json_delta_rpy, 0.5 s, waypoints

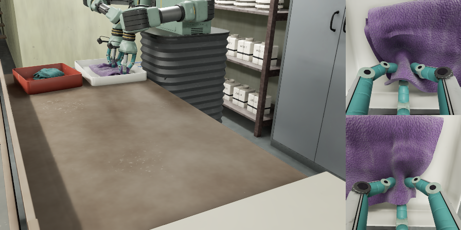R 347 -130 29, 14 0 -99, -51 -86 -7, 14, tips 0 -25 145, 14 2 145, -5 -2 147. L 347 22 29, 14 -1 -99, 48 -87 7, 16, tips 0 23 145, 18 -10 144, 4 3 144. Base. Camera 944 1518 440, -47 -80 -37, -87 49 2

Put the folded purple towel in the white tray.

{"right": {"position": {"x": 0.0, "y": -6.0, "z": -0.4}, "rotation": {"roll": 0.0, "pitch": 1.9, "yaw": 0.0}, "grip": 0.44, "thumb": {"thumb_x": 0.0, "thumb_y": -15.7, "thumb_z": 1.6}, "index": {"index_x": 21.5, "index_y": 18.8, "index_z": 1.3}, "middle": {"middle_x": -30.5, "middle_y": 22.6, "middle_z": -0.5}}, "left": {"position": {"x": -0.3, "y": 5.7, "z": -0.1}, "rotation": {"roll": 0.1, "pitch": 1.7, "yaw": 0.0}, "grip": 0.42, "thumb": {"thumb_x": 0.0, "thumb_y": 16.9, "thumb_z": 1.2}, "index": {"index_x": 17.0, "index_y": -10.7, "index_z": 2.1}, "middle": {"middle_x": -36.1, "middle_y": -21.3, "middle_z": 2.6}}, "base": {"forward": 0.0, "left": -0.1, "turn_left": 0.0}}
